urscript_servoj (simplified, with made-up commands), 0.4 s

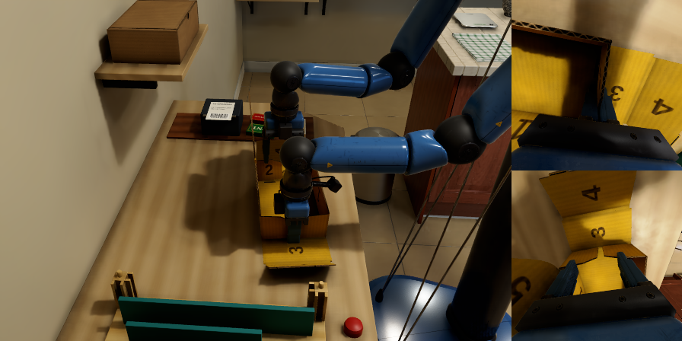R joints -14 22 81 0 -103 -71, 552 -98 83, 2 0 -100, -100 8 -2, 72. L joints -10 24 65 0 -90 3, 569 131 15, 0 0 -100, 11 99 0, 6. Torso joints 831. Base. Camera 771 907 755, -12 -81 -57, -99 15 0
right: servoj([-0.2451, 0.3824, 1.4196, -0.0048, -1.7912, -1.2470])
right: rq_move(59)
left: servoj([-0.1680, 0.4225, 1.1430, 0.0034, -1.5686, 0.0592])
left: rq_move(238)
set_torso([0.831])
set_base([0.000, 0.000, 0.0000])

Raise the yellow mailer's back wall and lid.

right: servoj([-0.2338, 0.3873, 1.4697, 0.0016, -1.8630, -1.1738])
right: rq_move(167)
left: servoj([-0.1687, 0.4285, 1.1011, 0.0007, -1.5328, 0.0594])
left: rq_move(255)
set_torso([0.830])
set_base([0.000, 0.000, -0.0004])
